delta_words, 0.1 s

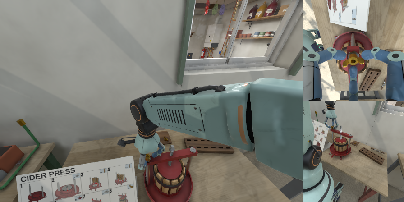R -16 425 262, 0 100 1, 32 -1 95, 37, tips 0 -26 133, 24 14 134, -23 13 133. Base. Camera 692, 0 50 86, 100 0 0

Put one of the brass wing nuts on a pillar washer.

R up 11 cw 1 open 22t500492504i516513508m488507509 B500500500
